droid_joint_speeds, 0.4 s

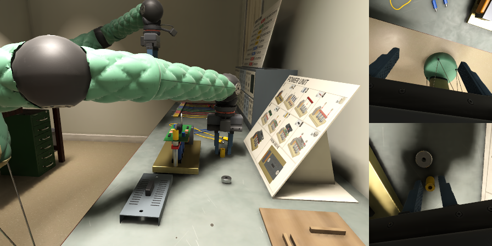R joints 98 11 -103 66 -78 83 -34, 941 64 823, 0 0 -100, 100 -5 0, 30. L joints 132 56 -111 110 116 -96 51, 672 310 1091, 0 1 -100, 0 -100 -1, 110. Torso joints 473. Camera 841 -711 1107, -4 97 -24, 100 4 1

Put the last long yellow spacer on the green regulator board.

[0.00, 0.00, 0.00, 0.00, 0.00, 0.00, 0.00, 1.00, 0.00, 0.00, 0.00, 0.00, 0.00, 0.00, 0.00, 0.00, -0.002]
